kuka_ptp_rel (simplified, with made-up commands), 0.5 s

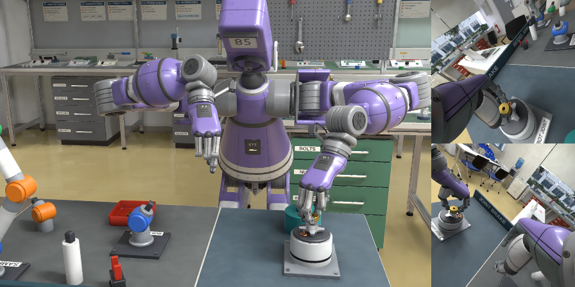R joints 133 38 -76 109 72 -85 56, 546 -64 210, 0 0 -100, 97 25 0, 22, tips 15 21 124, 15 72 126, 6 43 74, -10 40 66. L joints 144 52 -111 100 91 -48 18, 591 166 113, -1 0 -100, -84 54 0, 20, tips 14 -29 124, 23 -65 125, 6 -64 125, -10 -43 56. Torso joints 307. Base. Camera 1545 90 558, -95 -14 -29, -14 99 -1

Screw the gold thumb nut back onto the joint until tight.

R: PTP_REL {A1 0.57, A2 -0.06, A3 0.03, A4 -0.08, A5 0.37, A6 -0.19, A7 0.00}
R: GRIP(21.0)
L: PTP_REL {A1 -15.92, A2 -6.75, A3 21.76, A4 -23.49, A5 26.50, A6 -23.76, A7 -65.84}
L: GRIP(21.0)
L: SET_thumb({thumb_x -0.5, thumb_y 16.0, thumb_z 4.1})
L: SET_index({index_x 1.1, index_y -7.6, index_z 1.4})
L: SET_middle({middle_x -0.9, middle_y -8.2, middle_z 2.9})
SET_torso({t1 -2.9})
